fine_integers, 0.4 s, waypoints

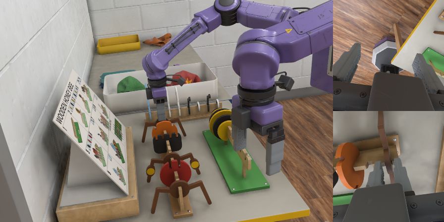R 531 -483 111, 0 0 -100, -32 -95 0, 21. L 590 140 288, 0 0 -100, 0 -100 0, 94. Base. Camera 982 625 688, -36 -83 -42, -90 43 -10
53112,-48340,11094,-30998,5026,14,2135,59033,14014,28792,31415,9,11,9400,0,0,0

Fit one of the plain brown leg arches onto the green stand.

53193,-48360,11078,-31005,4989,52,35,58964,14067,28813,31417,11,5,9400,-2,3,10
